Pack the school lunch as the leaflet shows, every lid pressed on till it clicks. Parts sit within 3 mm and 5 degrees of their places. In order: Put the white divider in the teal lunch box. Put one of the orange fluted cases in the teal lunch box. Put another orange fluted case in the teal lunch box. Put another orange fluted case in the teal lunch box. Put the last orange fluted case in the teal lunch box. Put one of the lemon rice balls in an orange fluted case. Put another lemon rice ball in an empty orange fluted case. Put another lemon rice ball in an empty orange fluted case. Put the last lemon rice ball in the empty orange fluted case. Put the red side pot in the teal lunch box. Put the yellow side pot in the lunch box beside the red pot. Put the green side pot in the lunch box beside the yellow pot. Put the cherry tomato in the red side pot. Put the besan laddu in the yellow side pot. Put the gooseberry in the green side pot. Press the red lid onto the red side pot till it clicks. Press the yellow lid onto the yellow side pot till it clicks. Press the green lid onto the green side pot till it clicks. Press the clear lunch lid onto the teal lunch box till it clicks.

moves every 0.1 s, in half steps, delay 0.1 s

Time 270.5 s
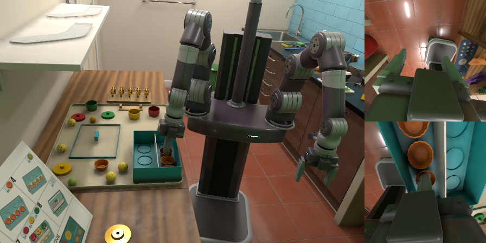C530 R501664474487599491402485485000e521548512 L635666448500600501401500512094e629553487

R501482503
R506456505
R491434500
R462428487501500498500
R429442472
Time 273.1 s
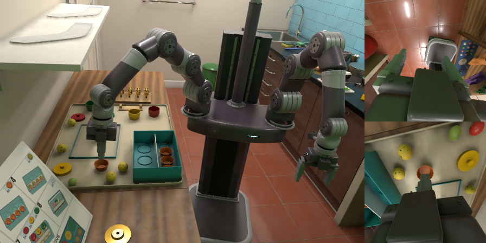C530 R445658450494600494401493485000e490564494 L635666448500600501401500512094e629553487

R498532499
R500522500
R500514500
hold
hold
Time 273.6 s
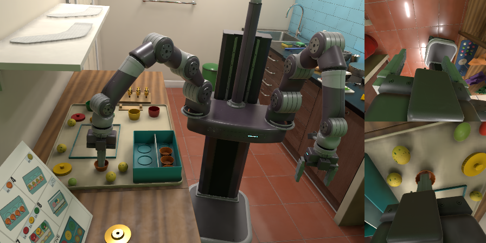C530 R445664450494600494401493485000e488567493 L635666448500600501401500512094e629553487

hold
hold
hold
R504498502
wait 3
R501496503500500500511
hold
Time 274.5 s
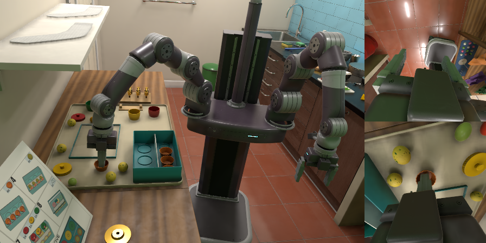C530 R445664450494600494401493485000e488567492 L635666448500600501401500512094e629553487

hold
hold
R502486501
R502460501
R513440509
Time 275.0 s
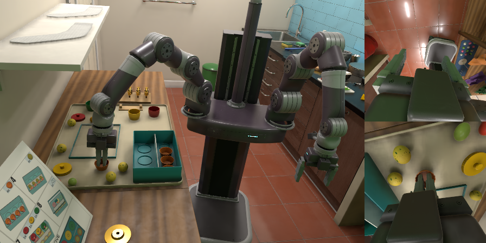C530 R445662450494600494401493485009e488566493 L635666447500600501401500512094e629553487

R536436527
R557440543
R573452551
R581460557
R584464559
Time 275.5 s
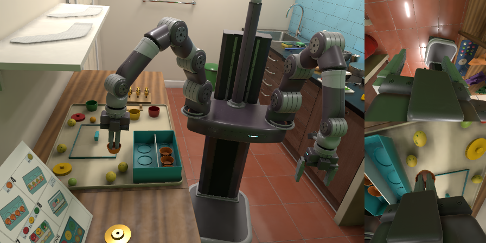C530 R457648458493600494401492485009e499555502 L635666448500600501401500512094e629553487

R583466561
R583470561501500498500
R585480562
R587492563
R584504559
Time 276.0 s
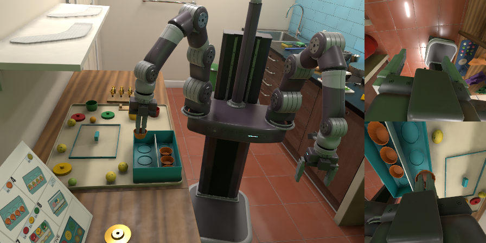C530 R478642474493600493401492485009e517544518 L635666448500600501401500512094e629553487

R579512556
R568514551
R555512542
R543508531
R530506520
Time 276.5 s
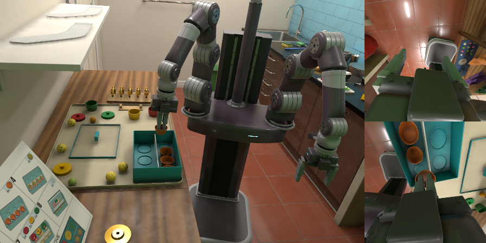C530 R496645486493600493401492485009e529542532 L635666448500600501401500512094e629553487

R517504511
R506502505
hold
hold
hold
hold
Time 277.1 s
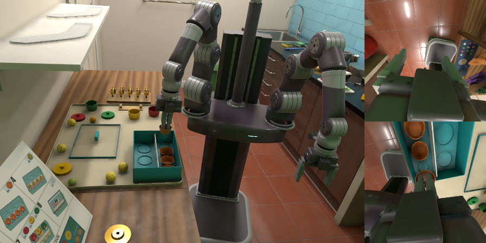C530 R499645488494600494401493485009e531542535 L635666448500600501401500512094e629553487

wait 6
R500522500
R503544499
R503558499
R501560498e466506449
R500552500e468510452
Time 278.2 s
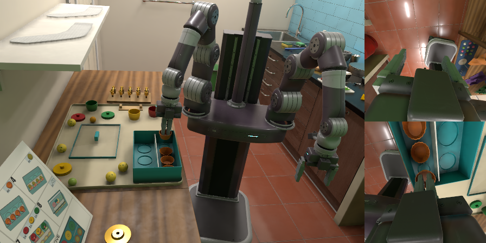C530 R499653488494600494401493485009e527543529 L635666448500600501401500512094e629553487

R501542503
R501528503
R501518503
hold
R499502502
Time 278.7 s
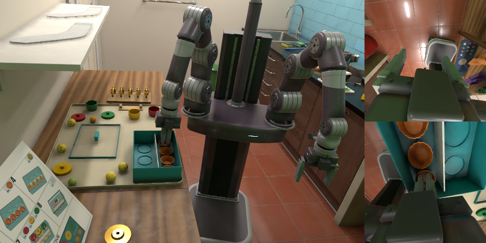C530 R499663488494600494401493485009e521546519 L635666448500600501401500512094e629552487

hold
hold
R500500500500500500495
R500500500500500500495
hold
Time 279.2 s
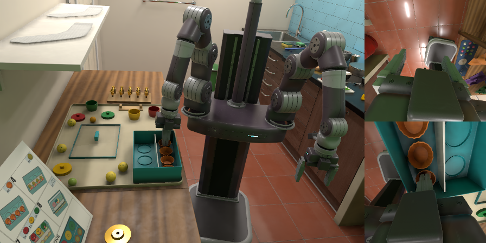C530 R499664488494600494401493485000e521546519 L635666448500600501401500512094e629552487

hold
R501482503
R500456504
R486440502497506501500
R457440496496518500500
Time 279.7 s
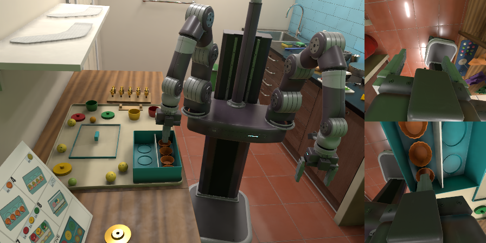C530 R498656488493600493401492486000e525544526 L635666448500600501401500512094e629552487

R429452489495528502500
R411472486495534502500
R403486484493538501500
R398488484492540503500
R396490485494538504500
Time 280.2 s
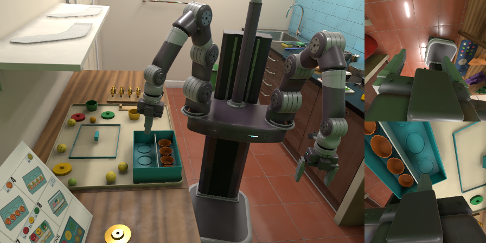C530 R476649484491599490402492517000e518544523 L635666448500600501401500512094e629552487

R396494485494538504500
R396496483491538504500
R404500485491538504500
R411502486491538504500
R408506487492538503500
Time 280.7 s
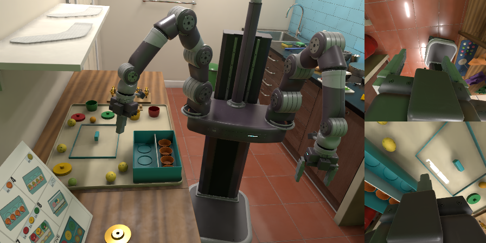C530 R451648479485598487413493549000e504548516 L635666448500600501401500512094e629552487

R404506485492538503500
R400506485491540504500
R400506485493538505500
R402508486493538505500
R404506485491538504500
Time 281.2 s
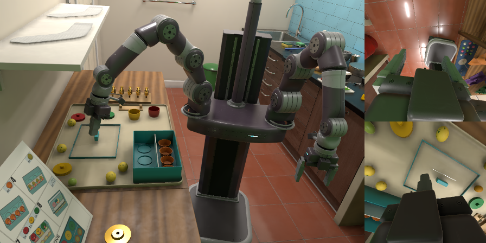C530 R426650475479597487434496575000e488557510 L635666448500600501401500512094e629552487

R411506486492536503500
R421506488492532503500
R433504490494526504500
R450502492495520504500
R466500496496514503500
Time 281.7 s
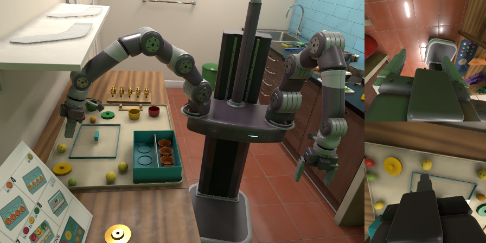C530 R407651472475596488455499589000e478566507 L635666448500600501401500512094e629552487

R480500499496508503500
R493498501499504502500
hold
hold
hold
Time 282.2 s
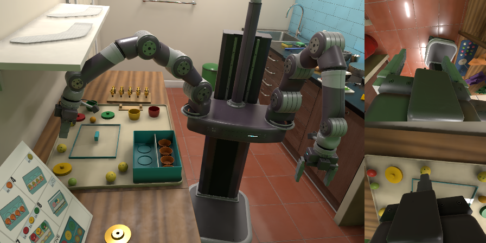C530 R404652471473596488460500591000e475569506 L635666448500600501401500512094e629552487

hold
hold
hold
R504496502
hold
R504496502
hold
hold
R502496501500500500540
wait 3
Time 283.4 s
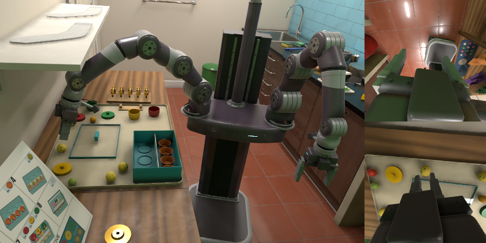C530 R404652471473596489460500591039e476569506 L635666448500600501401500512094e629552487

R499508502
R494528499
R488540496
R488542496
R490534497
